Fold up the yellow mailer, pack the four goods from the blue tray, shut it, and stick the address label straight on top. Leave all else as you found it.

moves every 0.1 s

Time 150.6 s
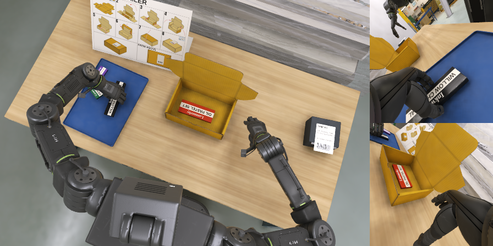C574 R562807331500600501484499599081t513489603i518589604m503590606r489590603l477585587e597763240 L426837376500600500405500532044t512491604i518431605m503439605r489439602l477443592e389754327

Lt501487499i500506500m500501500r500502500
Lt501482498i500508500m500502500
L501498500m500503499
L507480501500497501500t501484498i500509499m500506499r501504499l500501500
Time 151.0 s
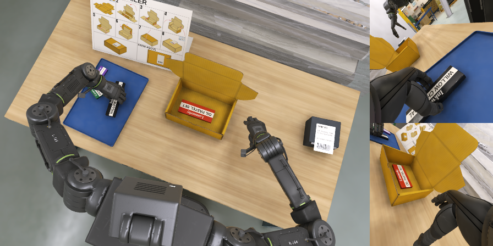C574 R562807331500600500484500599081t513489603i518589604m503590606r489590603l477585587e597763240 L426837376500600500405500532038t514486604i518435605m503437605r489439603l477438592e389754326

L518463504500492501500m500509498r501505499l500502500
L532455507501485500500t499485498
L545458508501480500500
L553464509500477500500
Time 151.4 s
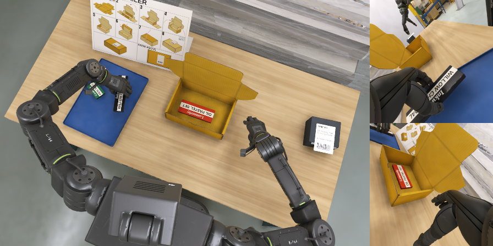C574 R562807331500600500484500599081t513489603i518589604m503590606r489590603l477585587e597763239 L436825378499600500401499517037t514487605i518437605m503439605r489440602l477440592e384749326

L556468510500476499500t497484497i500504500e506488511
L556472509500476499500
L555475506500475499500
L553479502500475499500
